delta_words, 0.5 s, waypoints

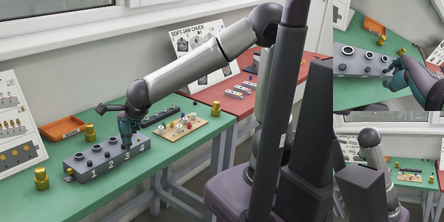R -112 570 924, 0 100 0, -36 0 93, 14, tips 15 26 124, 15 68 125, 7 43 73, -10 40 65, -22 39 59. Base. Camera 644, 1 44 90, 100 -2 0

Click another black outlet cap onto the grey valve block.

R right 1 down 12 near 3 tipaway 0t500500500i500499500m500500499r500500500l501500500 B500500500
